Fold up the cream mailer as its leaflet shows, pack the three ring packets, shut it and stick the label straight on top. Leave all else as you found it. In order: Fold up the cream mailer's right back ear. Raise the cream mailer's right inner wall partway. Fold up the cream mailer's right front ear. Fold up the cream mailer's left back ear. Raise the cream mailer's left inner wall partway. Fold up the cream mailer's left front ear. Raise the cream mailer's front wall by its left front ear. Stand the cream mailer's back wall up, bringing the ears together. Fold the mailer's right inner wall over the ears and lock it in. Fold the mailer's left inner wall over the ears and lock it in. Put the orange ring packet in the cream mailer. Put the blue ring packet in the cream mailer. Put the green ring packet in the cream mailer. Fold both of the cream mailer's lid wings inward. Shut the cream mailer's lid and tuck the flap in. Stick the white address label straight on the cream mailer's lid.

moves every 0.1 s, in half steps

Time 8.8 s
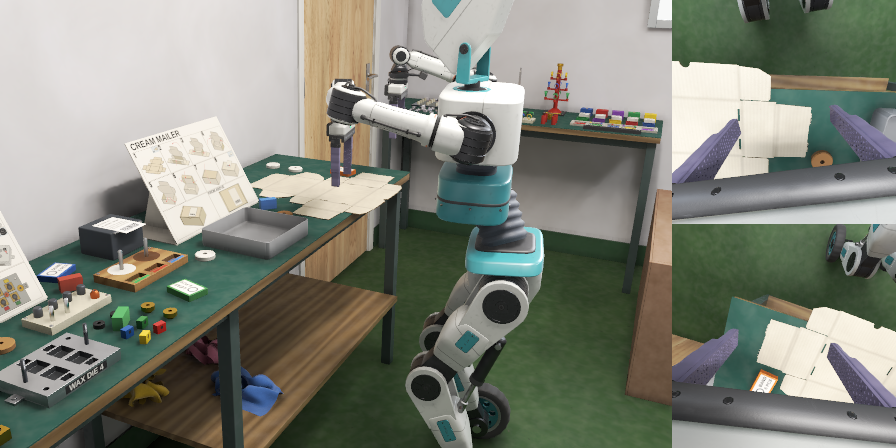C520 R553636842500600500472500404128e624591842 L503650747500600500472500404128e503580672

hold
R500494500 L500494500
R500480500e500482500 L500480500e500482500
R500464500e500464500 L500464500e500464500
R500454500e500456500 L500456500e500456500
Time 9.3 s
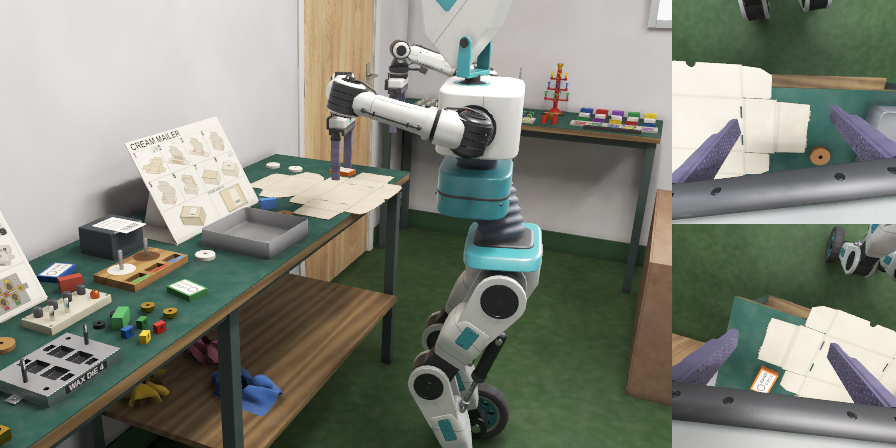C520 R553631842500600500472500404128e624587842 L503645747500600500472500404128e503576672

R500454500e500456500 L500456500e500456500
R500462500e500458500 L500460500e500458500
R500474500e502468500 L500472500e500468500
hold
hold
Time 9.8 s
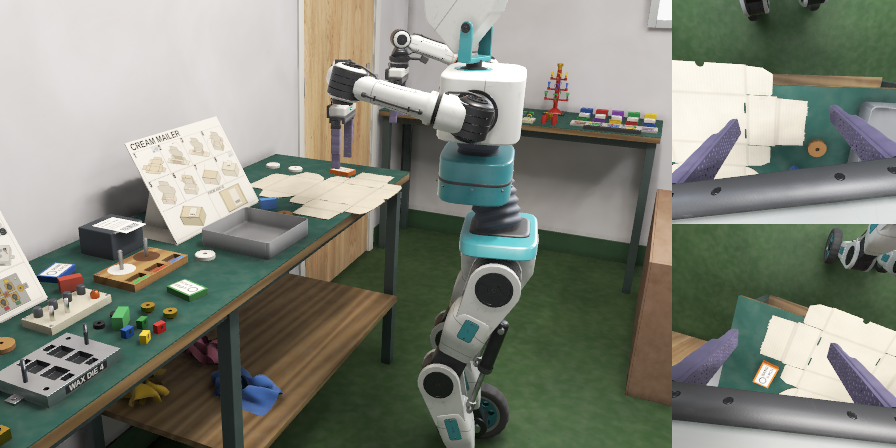C520 R553622842500600500472500404128e624578842 L503636747500600500472500404128e503566672

hold
hold
hold
B500500499
B500500495
B500500488
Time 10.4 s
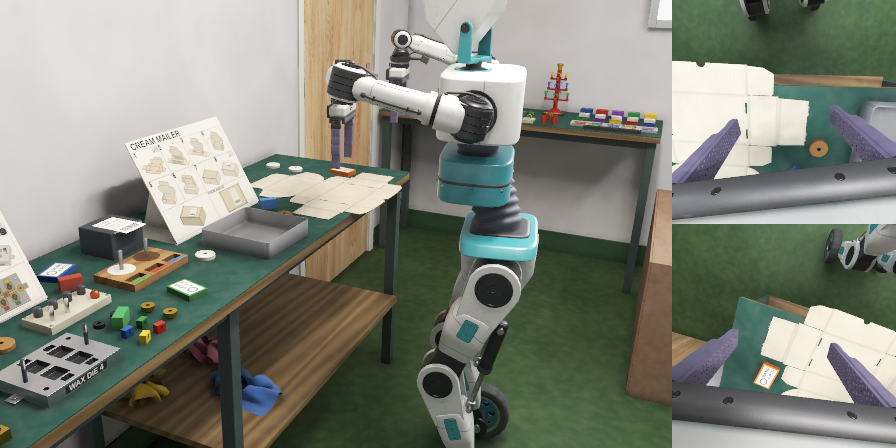C520 R554622842500600500471500404128e625578842 L503636748500600500471500404128e503567672

L500500500 B499500481
B499500473
R502500500 B499500466
L502500502 B499500460
R502500500 B499500454
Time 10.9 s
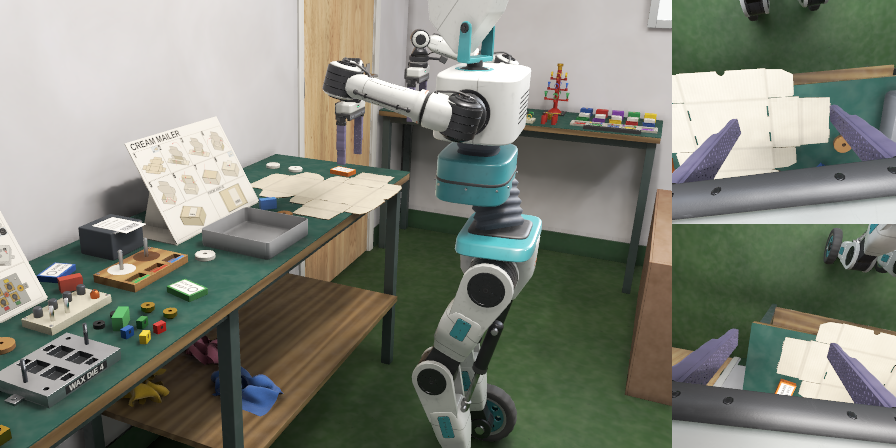C520 R573622848500600500459500409128e641578838 L510636761500600500459500409128e501567684

B499500447
B498500441
B498500437
R502500500 B498500433
B498500429
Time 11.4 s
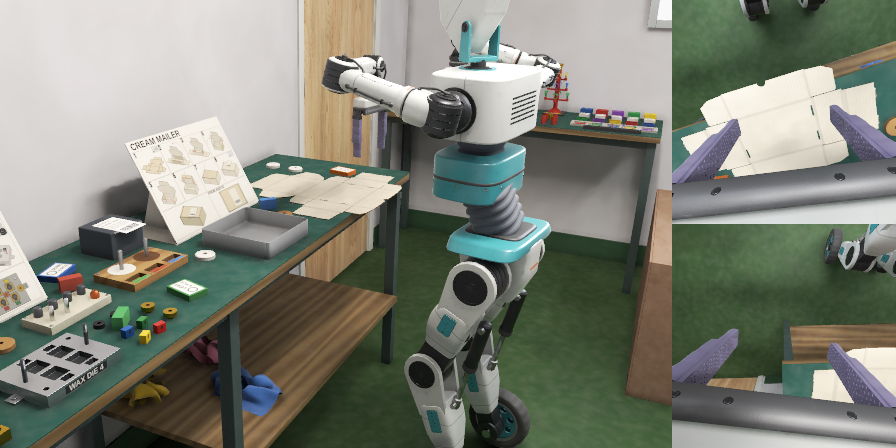C520 R605622851500600500441500419128e672579826 L526636779500600500441500419128e500567708

B498500425
B498501423
B498501421
L500500500 B498500419
B498500418
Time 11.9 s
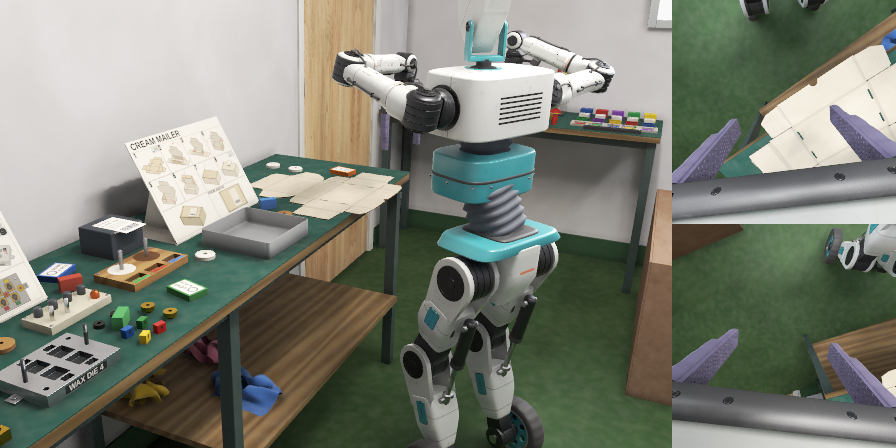C520 R655622842500600500417500444128e706579800 L556636801500600500418500443128e507567739

B498500419
R500500498 B498500420
B498500421
B498500423
B498500426
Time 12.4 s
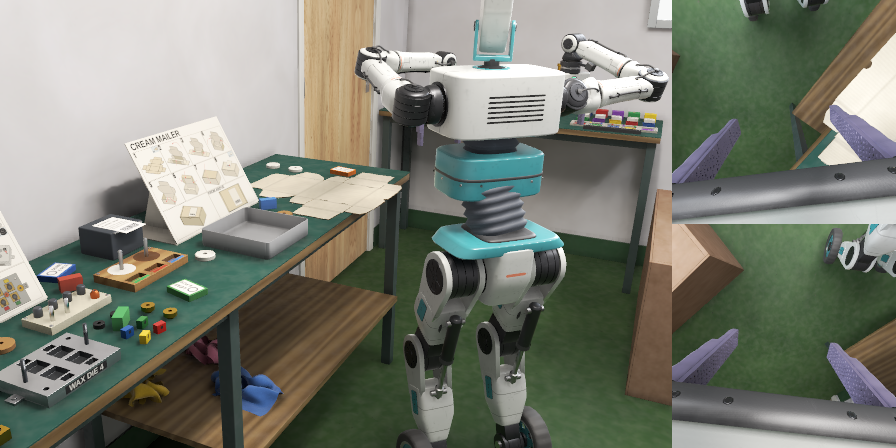C520 R695622820500600500404500471128e732579763 L589636810500600500404500471128e524567767

B498500430
B498500433
B498500438
B499500443
B499501449
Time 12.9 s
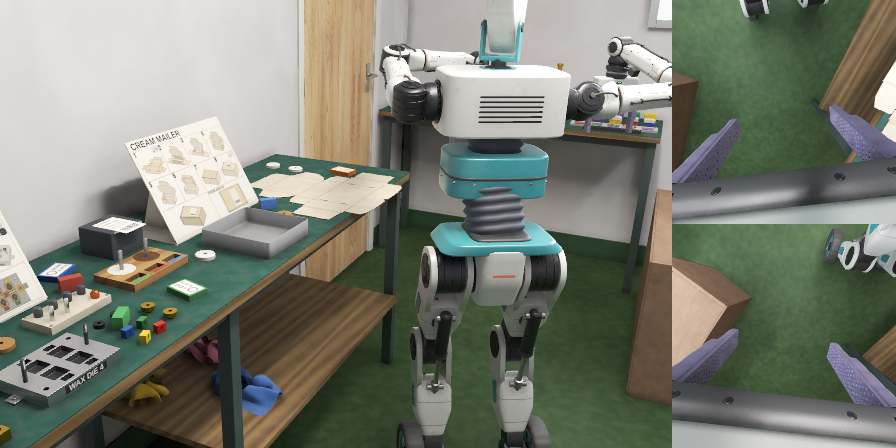C520 R720622796500600500400500494128e743579729 L614636811500600500400500493128e543567785

R498500502 B499501454
L498500500 B499500461
B499499468
R500500502 B499500474
B499500481
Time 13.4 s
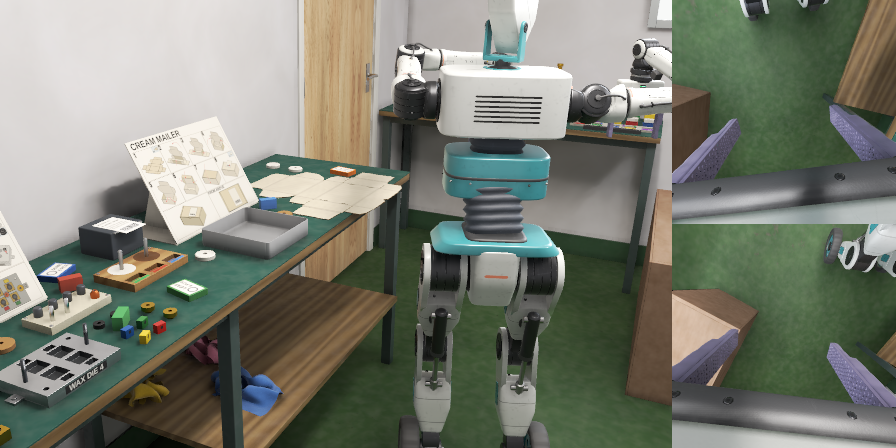C520 R732622779500600500400500508128e746579709 L629636808500600500400500508128e555567793

L498500502 B500500489
R500500502 L498500502 B502500495
B510500492
B523500481
R502502502 B538499468
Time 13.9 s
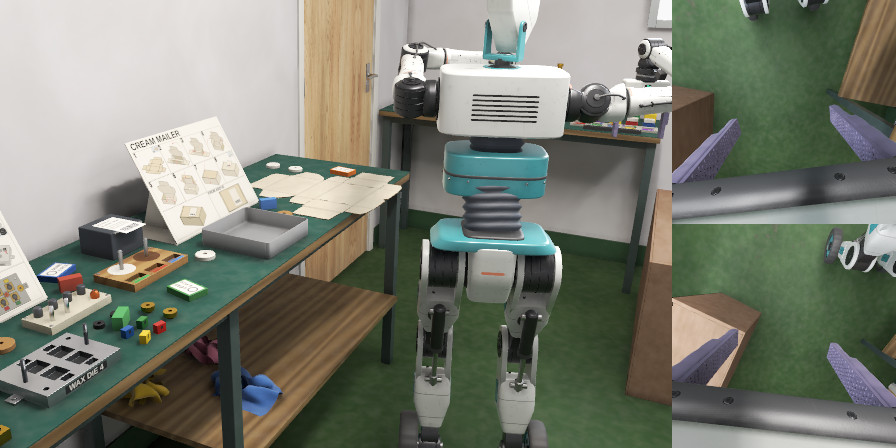C520 R735622777500600500401500513128e747578707 L634636812500600501401500513128e560567800

L504502503 B549498459
R502502500 B555498455
B555498454
L500500500 B551498457
B542498464
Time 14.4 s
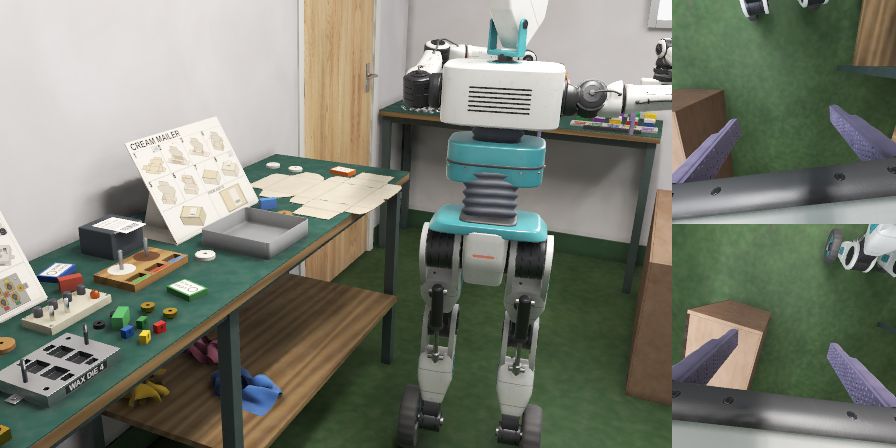C520 R753622784500600500405500530128e751579712 L660636836500600500405500530128e583567835

B529499475
B513500488
R496498499 L496498497 B502500500
B498500509
R500500500 B499500517
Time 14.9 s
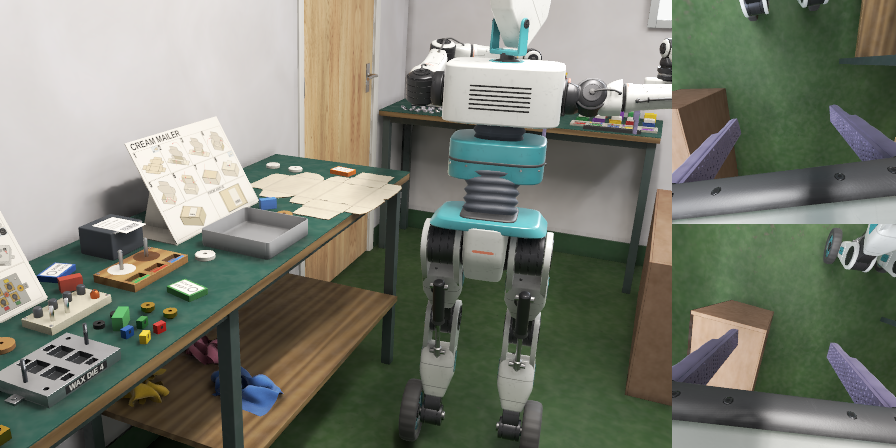C520 R756622786500600500405500532128e752578714 L663636840500600500405500532128e589567843

B500500524
R500500502 L498500502 B500500530
B500500537
B501500543
R500500502 B501500549
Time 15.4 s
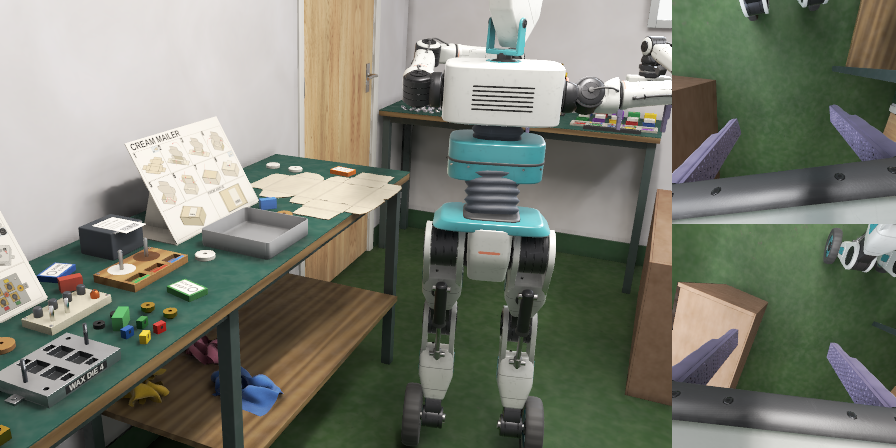C520 R749622803500600500402500520128e755578732 L651636845500600500402500520128e576567839

B500500555
B500500561
L498500500 B500500566
R500500502 B500500569
B500500573
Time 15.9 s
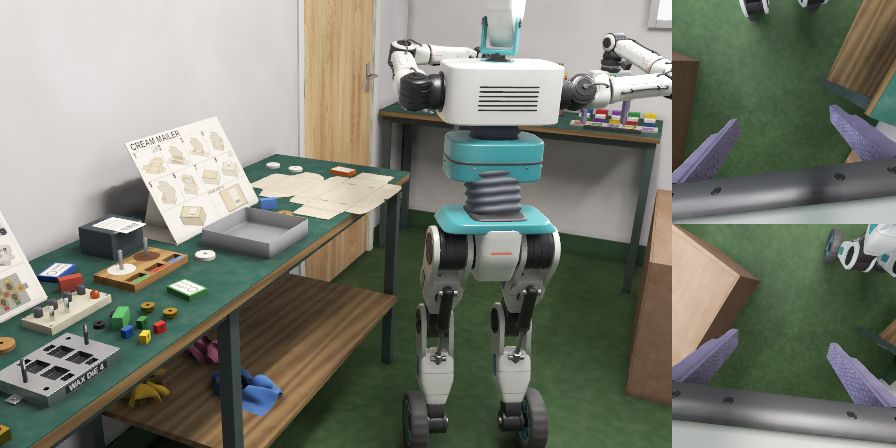C520 R727622837500600500400500493128e753578766 L621636851500600500400500493128e553567826

B500500576
B500500578
B500500580
B500500581
R498500500 B500500581
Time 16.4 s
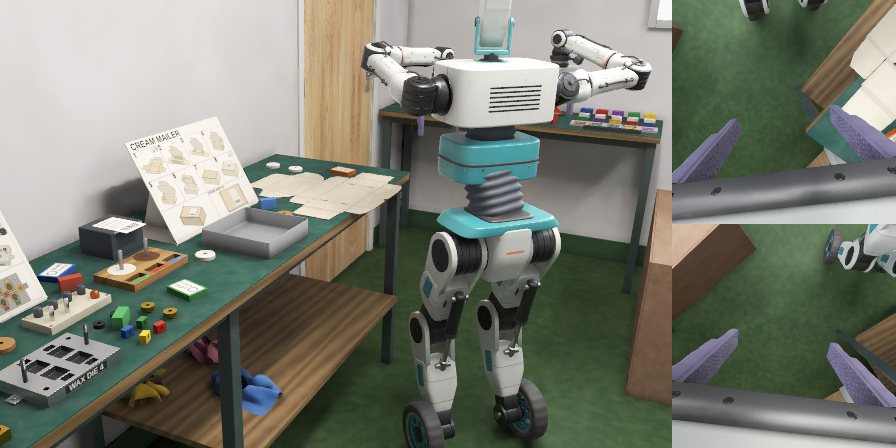C520 R693622866500600499407500463128e739577806 L587636847500600500407500463128e530567803

B500500580
B500500580
B500500578
B500500575
B500500572
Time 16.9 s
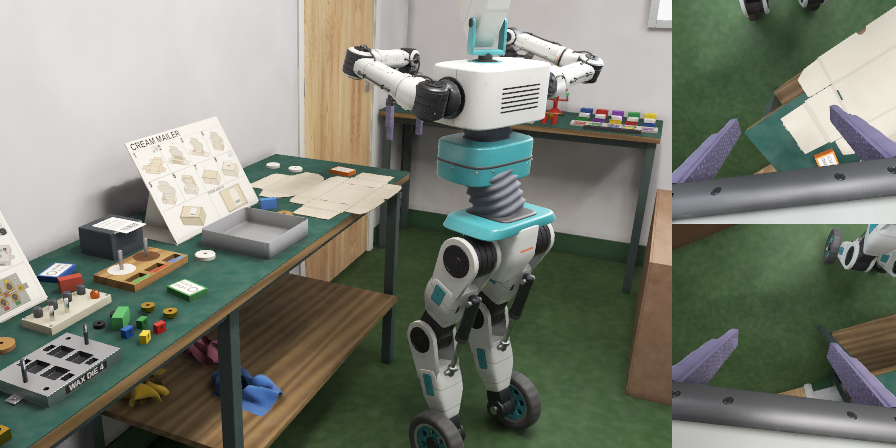C520 R651622883500600500422500437128e713577840 L557636834500600500423500437128e515567774

B500500569
B500500565
B500500560
R502500500 B500500554
B500500548
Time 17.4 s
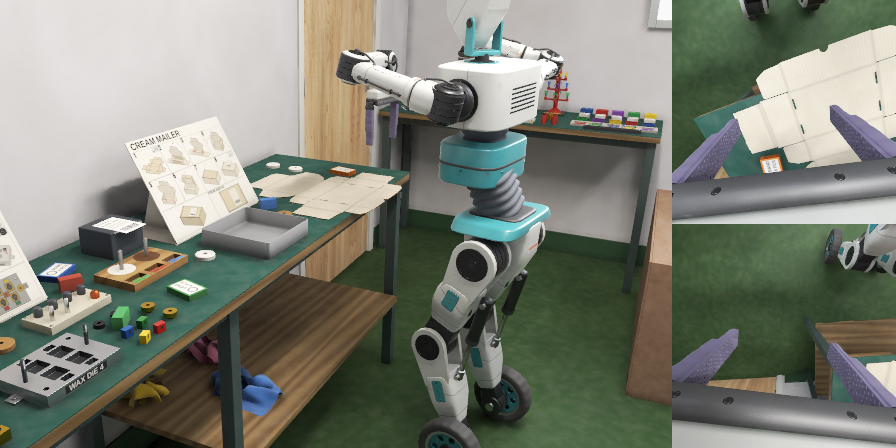C520 R617622888500600500439500421128e686577861 L537636817500600500440500420128e510567748

B500500542
B500500536
R502500500 B500500529
L502500502 B500500522
B500500514
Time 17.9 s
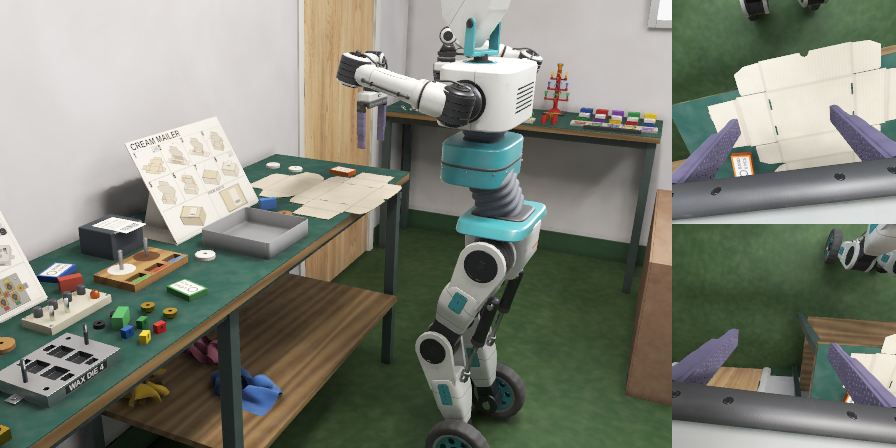C520 R600622887500600500449500414128e670578869 L528636807500600500449500414128e510567735

R502500500 B500500507
hold
hold
hold
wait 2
R498500502
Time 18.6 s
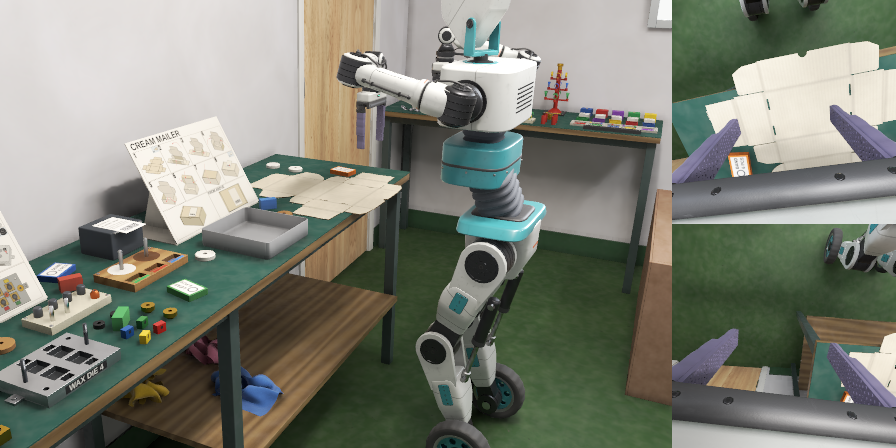C520 R599622887500600500450500414128e668578869 L528636807500600500450500414128e510567734

R495500503502500500500
R491500504504498503500
R484500507505498505500
R480500510505498505500
R473498511507496505500
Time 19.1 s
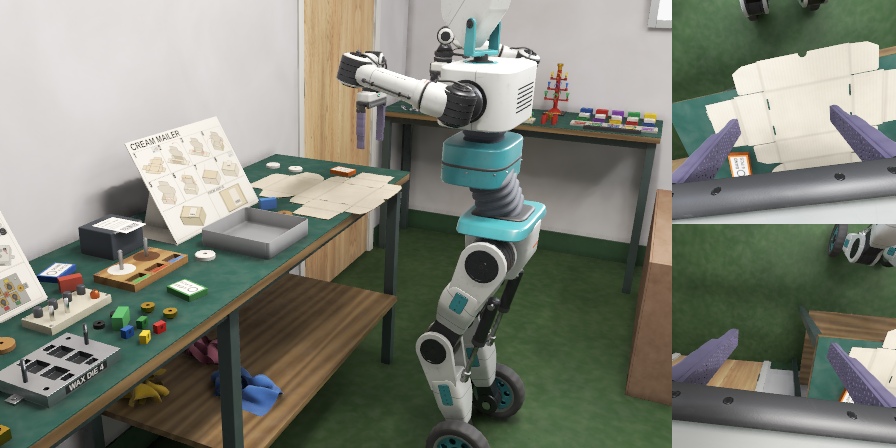C520 R596622888497600503451501413128e668577870 L528636807500600500450500414128e510567734

R467498512509494508500
R463500513510494510500
R456498516512492513500e491500504
R450496517512490513500e487498506
R442498513512488513500e482494507
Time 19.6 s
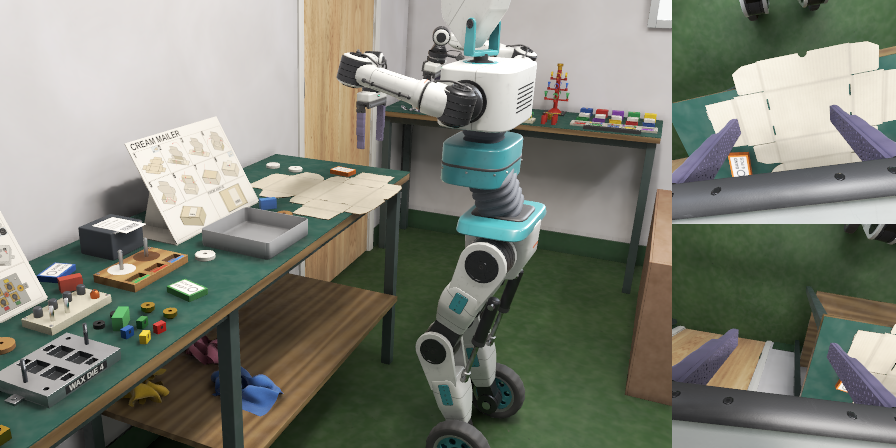C520 R585622892487598512457506410128e664575871 L528636807500600500450500414128e510567734

R435496512513488515500e480490506
R429496509515486517500e480494506
R421494507515482519500e476498508
R416494502515480519500e476498508
R409494494514478521500e472502509
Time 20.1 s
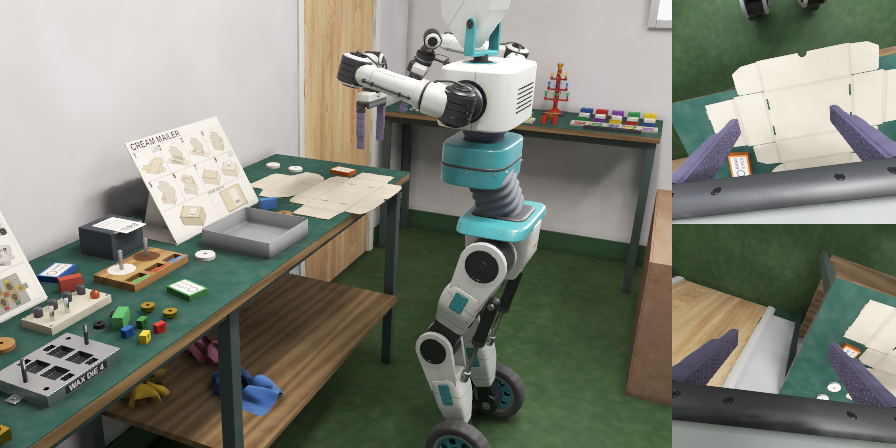C520 R564621894470593522470512406128e658573873 L528636807500600500450500414128e510567734

R403492485514476523500e472504509
R397494476511474525500e472506509
R393492465511472529500e466516510
R392490457508472530500e464522509
R393490444508470530500e468520508
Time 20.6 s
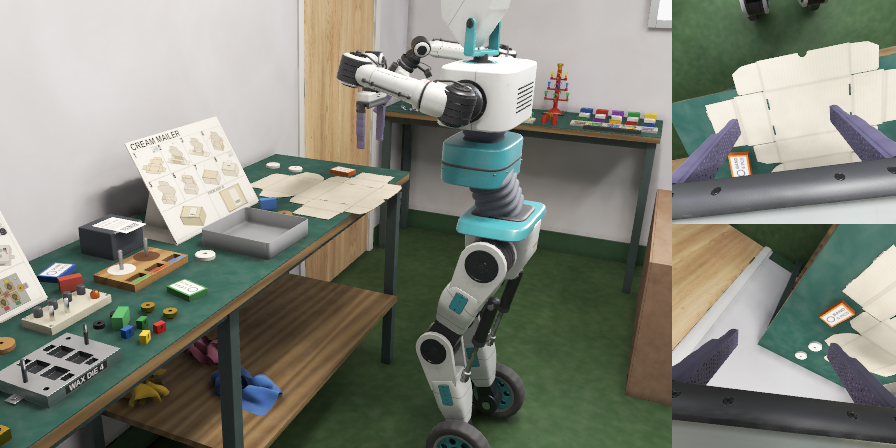C520 R535619886443580520490518402128e647575875 L528636807500600500450500413128e510567734

R395486435506468534500e462526507
R398482425503468535500e468532506
R404480418501470537500e466538506
R412476409499470538500e467548502 Le500498500
R420470407496470542500e467550500
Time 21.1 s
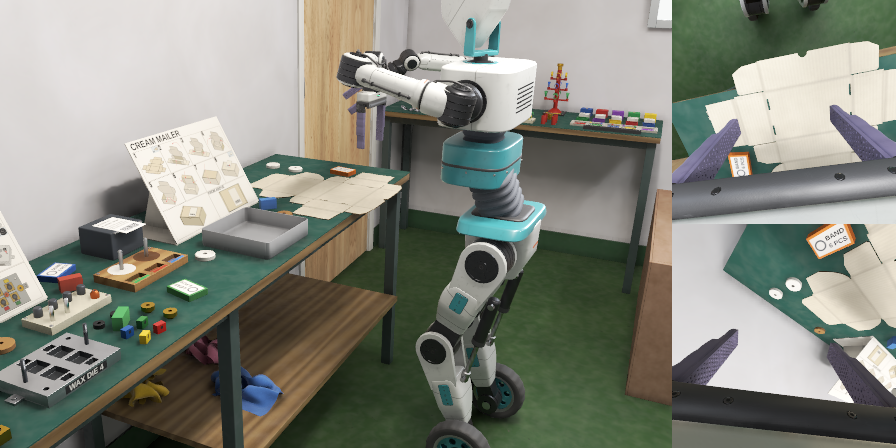C520 R507614865417556501513522403128e637585877 L528636807500600500450500413128e510566734

R428460409497470546500e472558497
R430440421518468554500e471556494
R432422450557468564500
R440418474596470564500
R451424480619474558500
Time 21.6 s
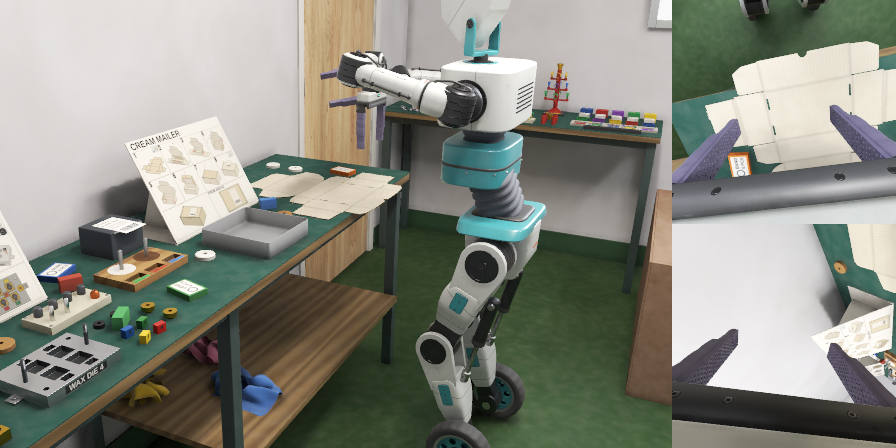C520 R488597847402513484521566428128e627595876 L528636807500600500450500413128e510567734

R463438470628476556500
R474456458630474552500
R486476448633472548500
R495496440631470548500
R504518436628466545500
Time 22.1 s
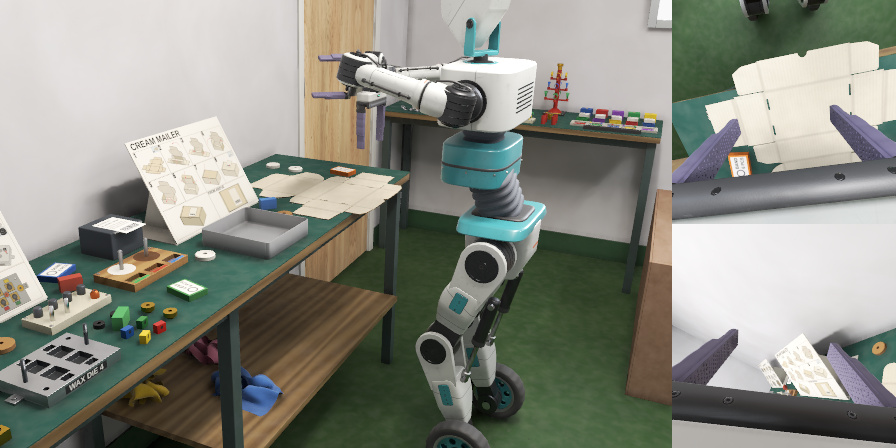C520 R482587835408498460478587544128e618585875 L528636807500600500450500413128e510567734

R512536437624460543500
R522548439618454541500
R528558440609448538500e470468488
R533566445599444536500
R537570456592442532500
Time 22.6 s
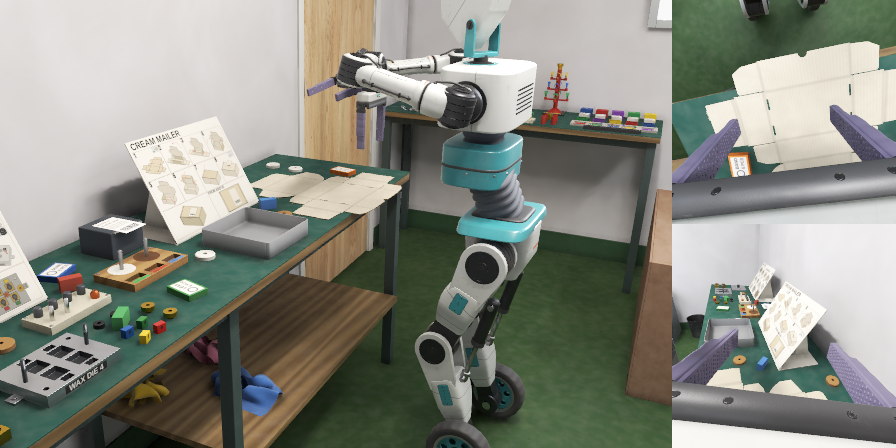C520 R488601818431526432429492570128e609577872 L528637807500600500450500414128e510567734

R540576471586442527500
R541578490581440524500e468490486
R539578508574442519500e468496486
R538574524569444511500e470498486
R535566538566448509500e470496486
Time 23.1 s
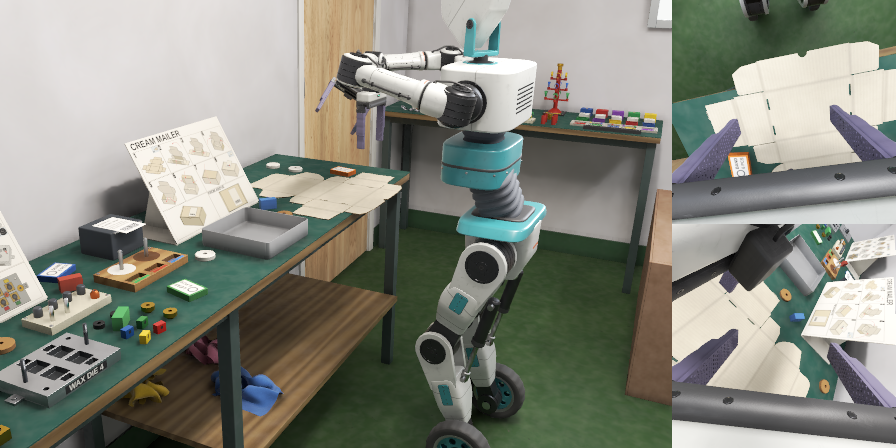C520 R499622817461566436416446496128e601575868 L528636807500600500450500413128e510566734

R534558547560450506500e472490484
R530550555555454501500e474494485
R527538560549458497500e476494485
R525530560546462495500e480494486
R523520560542466494500e478490486
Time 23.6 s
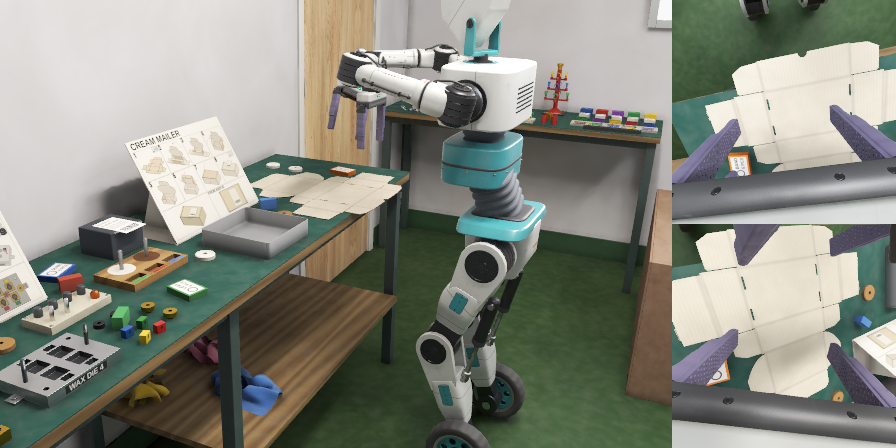C520 R508634832482592465432463437128e594574864 L528636807500600500450500414128e510567734

R519514557536470493500e486496489
R518510552532474492500e482496488
R517506548528478491500e484494489
R514500542522482490500e488496489
R512498533518486491500e491496492
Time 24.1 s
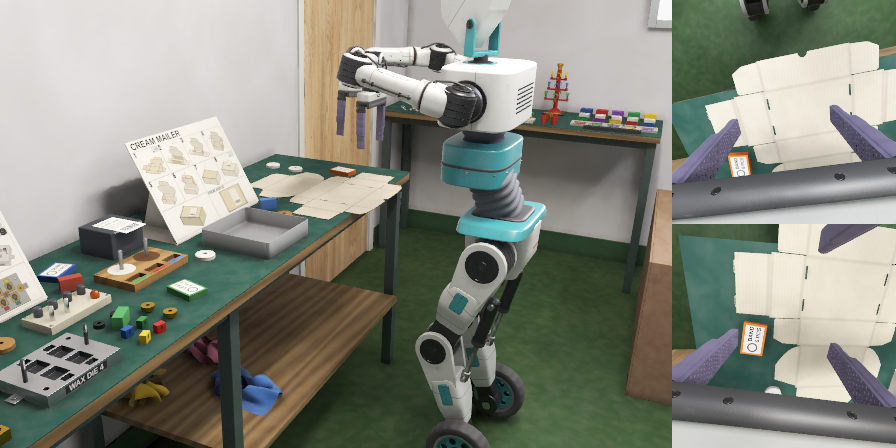C520 R513637847495599490448489415128e590572861 L528636807500600500450500414128e510567734

R511498527516488493500e493500495
R508498520511492496500e493500497
R504498513507496497500e496498497
R502498509504498499500e500500500
R502500502
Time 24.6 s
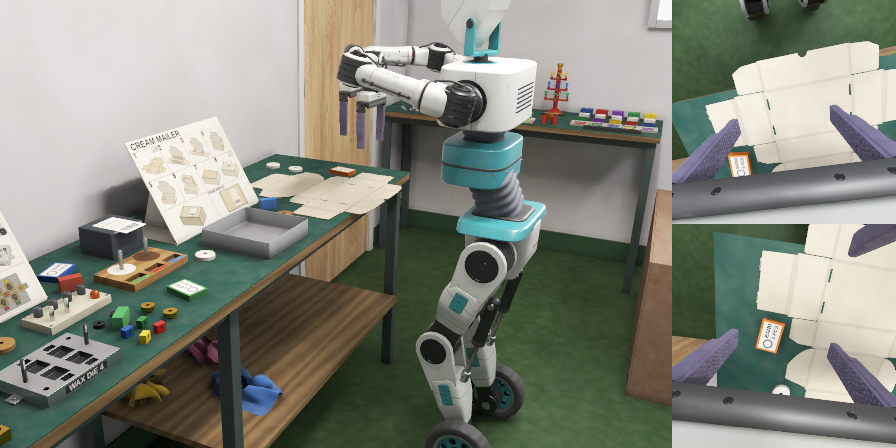C520 R514636852500600500454500411128e589572860 L528636807500600500450500413128e510566734

hold
hold
hold
L504500501500498498500
L514502503502494492500
L524506505505490485500
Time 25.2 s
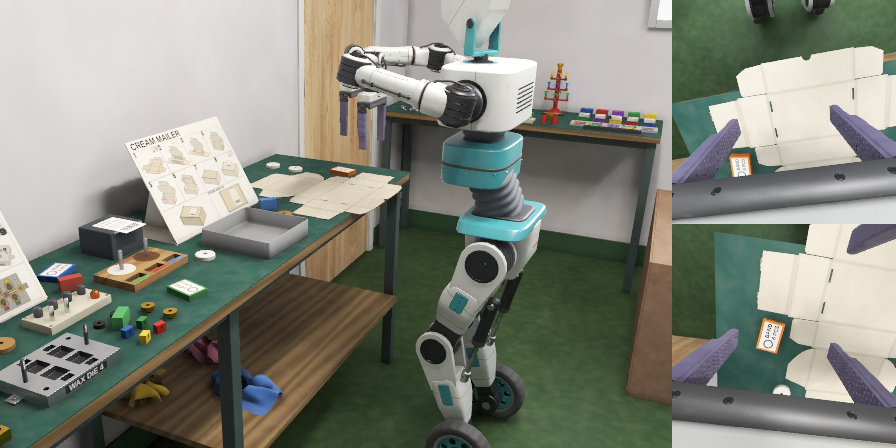C520 R515636852500600500454500411128e589572860 L530637807504600501453503412128e510567733

L533506507507486477500
L545502509508480469500
L555498513508472461500e484526478
L560490516509468455500e483526474
L562478518508462449500e480534468
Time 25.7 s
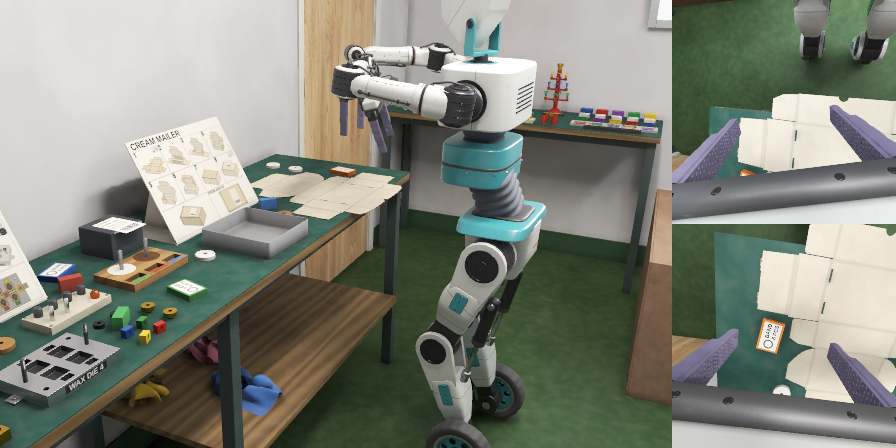C520 R515636852500600500454500411128e589572860 L544636811537592514481523405128e506574728

L561466522506456440500e479548463
L556450527503450431500e480550457
L543436531499446424500
L522420533493442419500
L496408532491440413500
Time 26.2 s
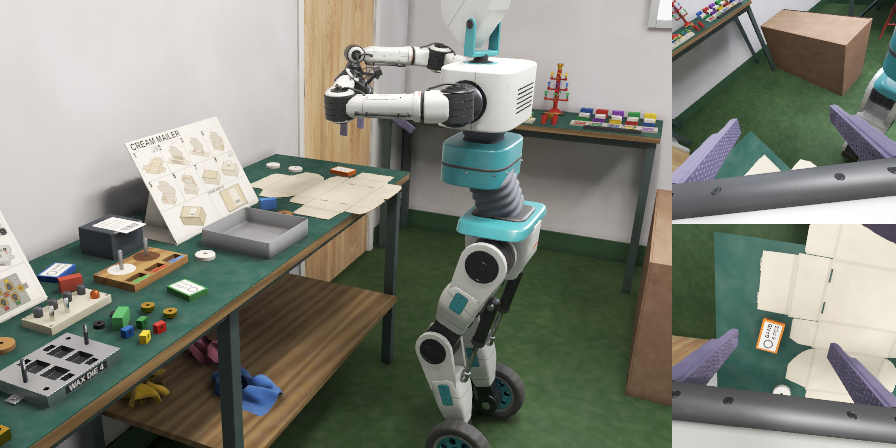C520 R515636852500600500454500411128e589572860 L555618819574551544546511412128e501588716

L466402530486438404500e491562431
L431402527482436397500
L394410520477436389500
L362424510476440385500
L347434503480446384500
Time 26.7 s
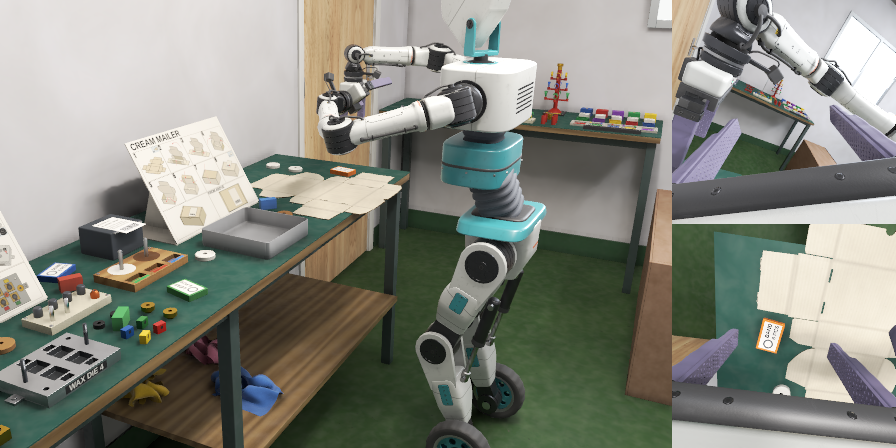C520 R515636852500600500454500411128e589572860 L527594824555492583558433455128e500605695

L353440502487454387500
L365448502493464391500e518542471
L371464501494470393500e518538483
L374490496493474393500e519542487
L380520489491480388500e521544488
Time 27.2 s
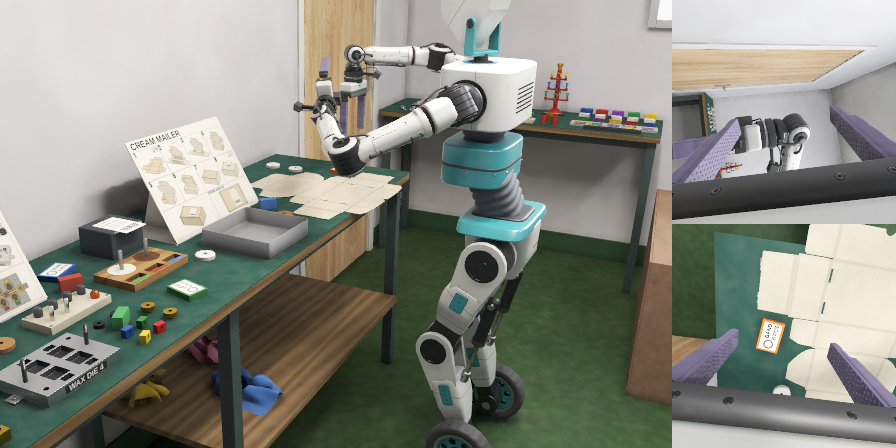C520 R515636852500600500454500411128e589572861 L494585824506469595486406470128e505616687

L391548483491484388500e523542486
L410574480489486390500e525542487
L435592477489492390500e525540485
L464604475489498390500e527538485
L490610476487502391500e527534485
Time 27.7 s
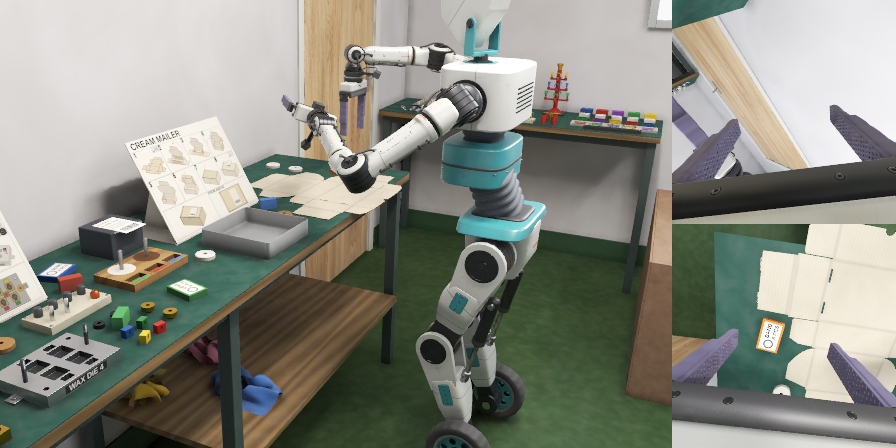C520 R514636852500600500454499411128e589572860 L472609817474497596407474474128e511626682

L517614485478504396500e515520495
L526608501464506415500e489490514
L521598508451506439500e468460530
L513586498446502455500e461444535
L504576478445496461500e461438533
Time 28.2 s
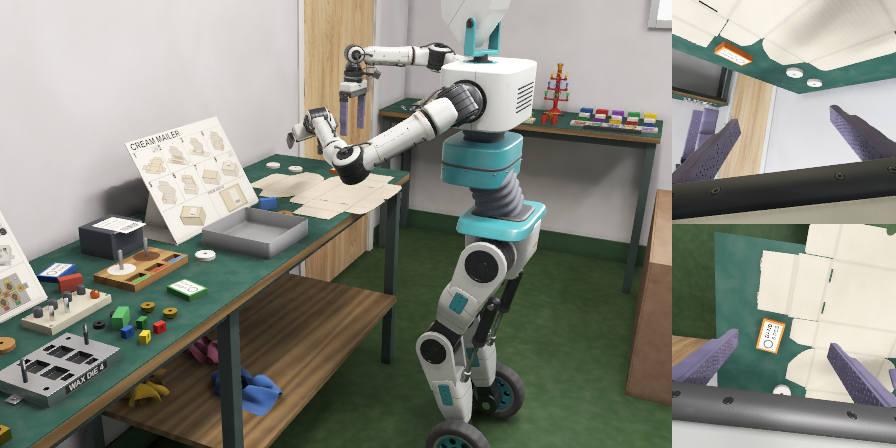C520 R515636852500600500454500411128e589572860 L477636816489548587408529472128e508621686

L500564459444490465500e466436530
L496548446445486469500e472438529
L492534435446482473500e477438526
L490522429449480478500e479436522
L488508424452480483500e482436519
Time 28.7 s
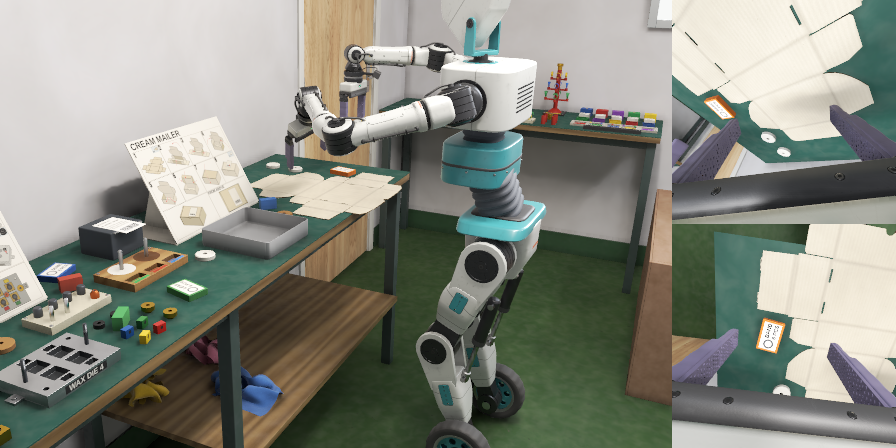C520 R515636852500600500454500411128e589572860 L475647799496586551424531442128e500604693

L487498422456478485500e486442518
L488490424460476486500e491450517
L490482429463478489500e493452515
L491478433467480492500e495458515
L492474439471480494500e498464508
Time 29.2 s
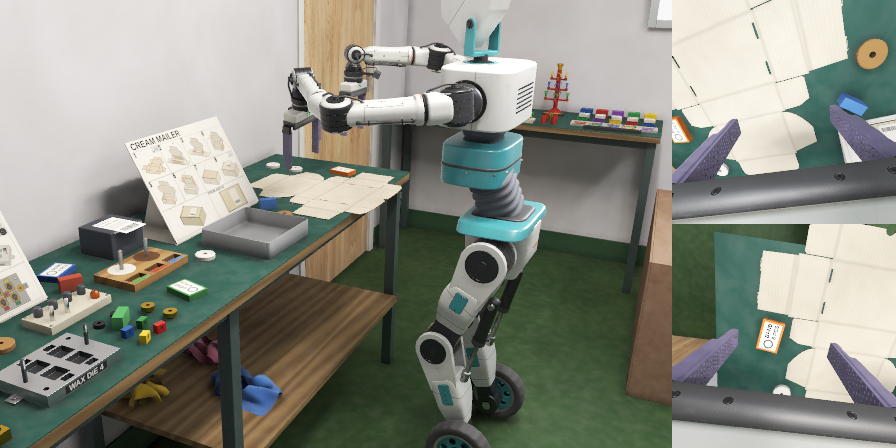C520 R515636852500600500454500411128e589572860 L472642779499598518442514420128e498590696

L494474446474482497500e498466510
L497476455478484498500e498468508
L495480462484486497500e499478504
L498482471488490498500e499484506
Re500498500 L498488481492494498500e499486504
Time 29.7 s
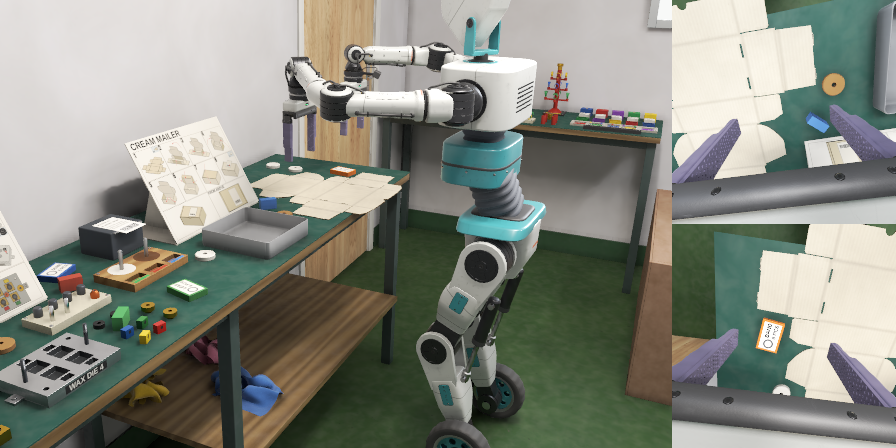C520 R514636851500600500454500411128e589572860 L471636768500600502454501411128e498583698

L500494492496498499500
hold
L500500498
hold
hold
R493520505500498498460 L491520504498500500460
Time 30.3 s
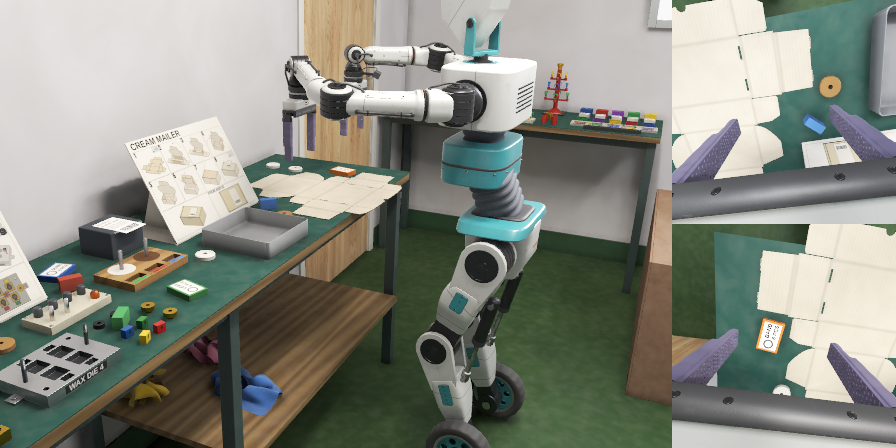C520 R514636852500600500454500411128e589572860 L471636767500600500454500411128e498582698

R484538507500498498460 L484540509498500500460
R482548509500500500460 L482548511500500500460
R482546509 L482544511
R482544509 L482544509500500502460
R482544509502500500460 L482544509500500502460
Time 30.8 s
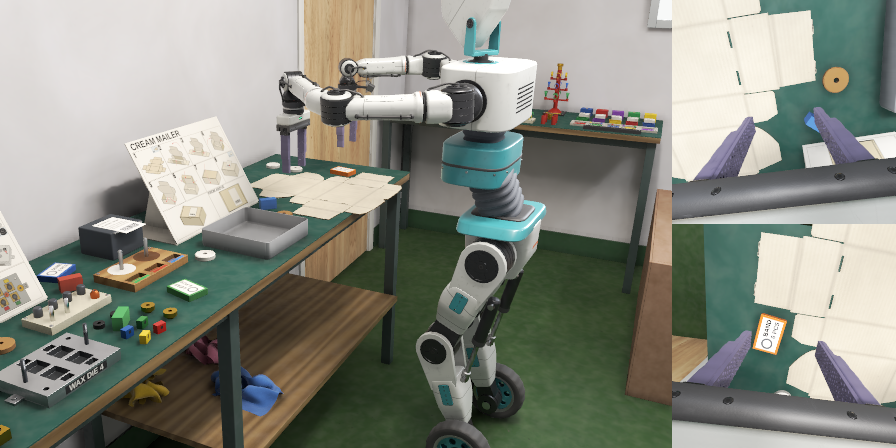C520 R509649854500600500455500411088e585578858 L466649770500600499454499411074e498587702

R482544511502500500460 L482546509500500500460
R484540509500500500460 L484542509500498500460
R491524504500500500460 L491526504500500502460
R498508502500500500460 L496506501502500502476
R500500500500500502460
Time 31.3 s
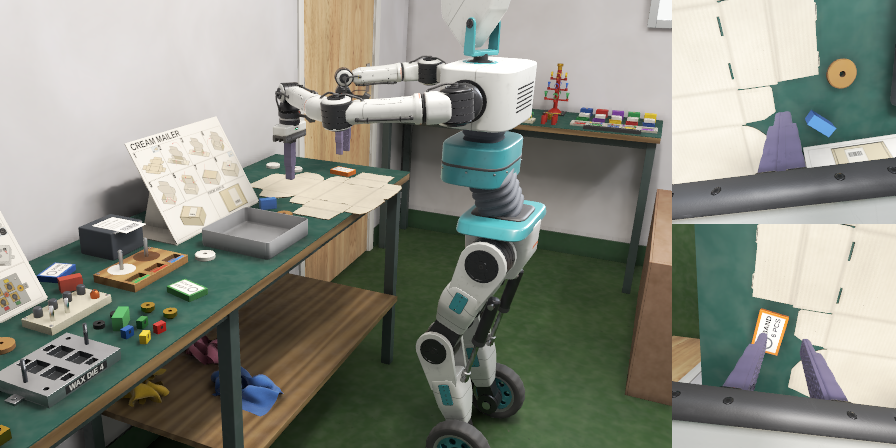C520 R507656856501600500455500411048e581583855 L463656771500600500454500411000e499591705

R500500500500500500460
R500500502500500500460
R500500500500500500469
hold
hold
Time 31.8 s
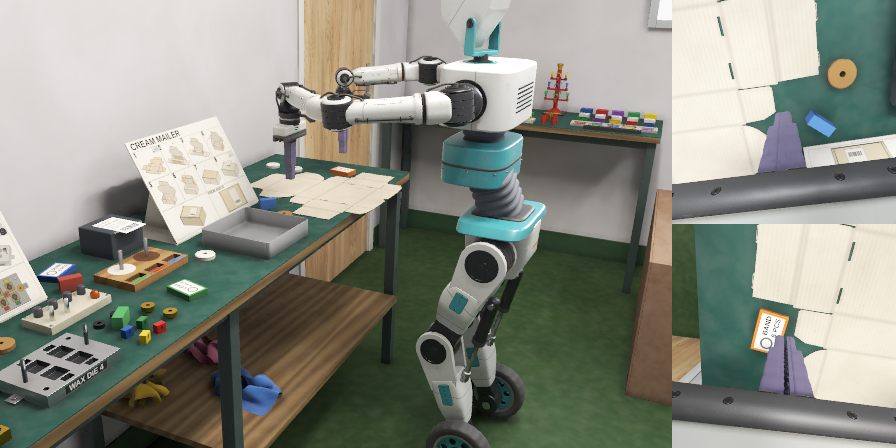C520 R507656856501600500455500411003e581583855 L463656771500600500454500411000e498591705

hold
hold
R497512495 L547516519505500497500
R493524493 L592534538509500496500e499520484
R493530493500502500500 L607540545511502494500
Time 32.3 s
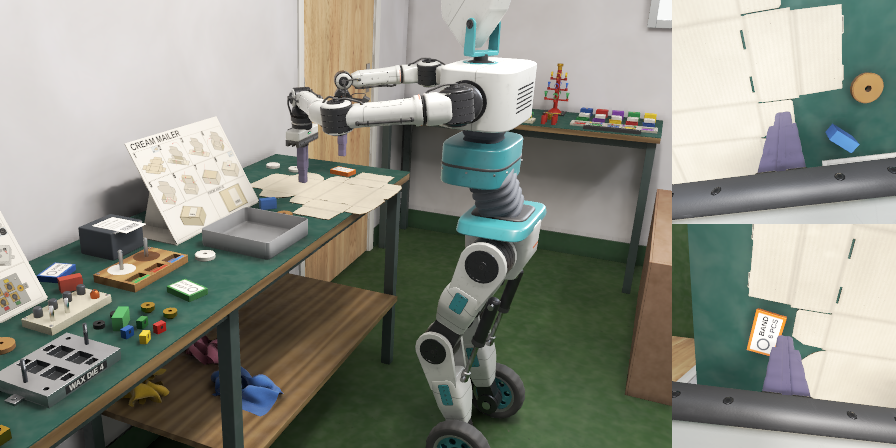C520 R506660855501600500454500411000e580584854 L476661777501600504454504411000e498593703

R495528495 L609536546511502494500
R496516497 L609538546511500494500
R498504498 L606538543512500492500
L591538536509500494500
L572538530507502495500
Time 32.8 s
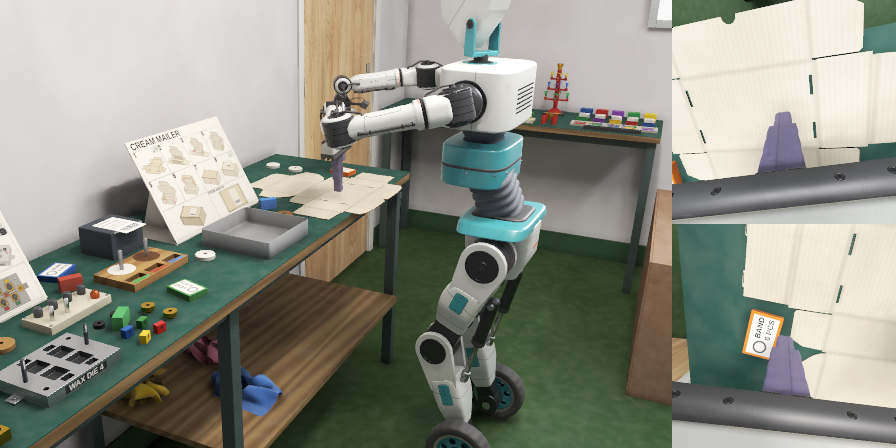C520 R505662854501600500454500411000e580586853 L504671788506599514454515412000e500603703

L539542518
L511542504
L500526500e502506498
hold
hold
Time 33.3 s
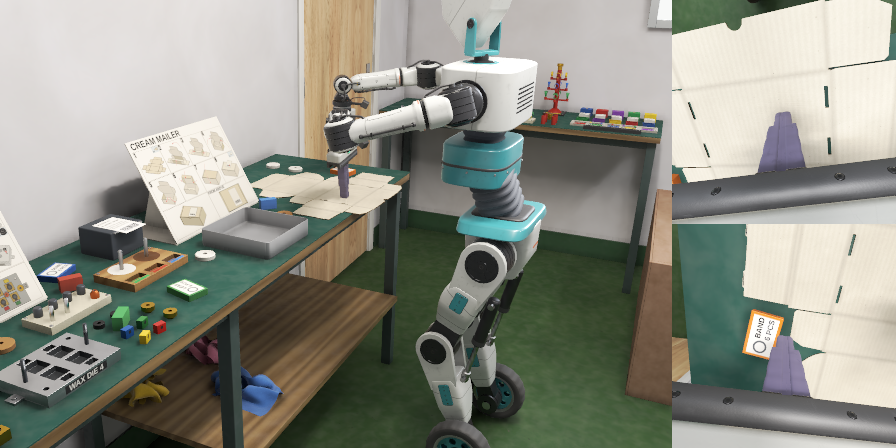C520 R506662854500600500454500411000e580586853 L507677789507599515454517413000e501606704

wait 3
L498510500
hold
L490508500
L482508499
L474508497
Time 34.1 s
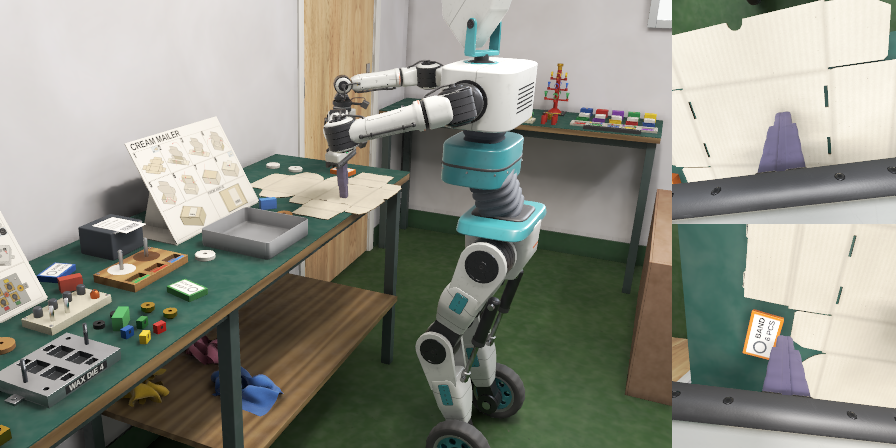C520 R506662854500600500454500411000e580586853 L506677790508599515454517413000e501606705

L470510496
L468510496500498502500
L468510496
L478510496
L489510496
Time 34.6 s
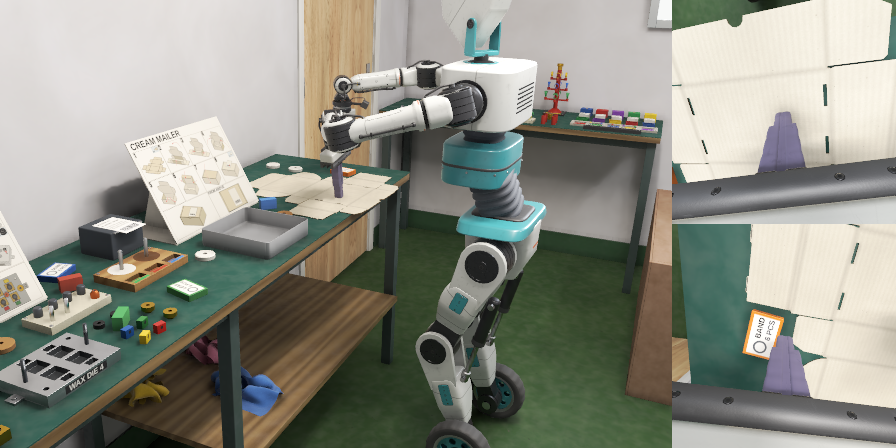C520 R506662854500600500454500411000e580586853 L502677789509598515454518413000e501606704

L494510497
hold
hold
R488530500500502500500
R476558499500504500500
